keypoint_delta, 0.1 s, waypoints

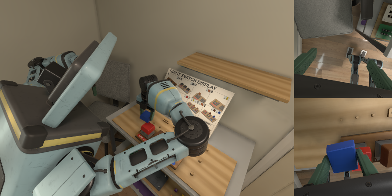R 23 532 543, 0 100 1, 80 0 -60, 55. L -362 536 772, 0 100 0, 74 0 -67, 110. Base. Camera 658, 3 60 80, 100 -5 0

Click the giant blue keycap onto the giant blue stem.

R539501454507500491491500507 L500500500500500500500500500 B500500500
